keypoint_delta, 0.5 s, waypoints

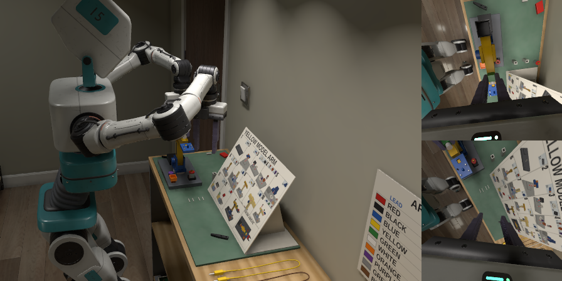R -1 631 1366, 0 100 0, 95 0 -30, 52. L -89 673 1587, 4 99 -10, 95 0 30, 20. Base. Camera 1706, 1 40 91, 100 -3 0

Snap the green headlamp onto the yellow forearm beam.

R500500500 L501495500513501504484500495 B500500500
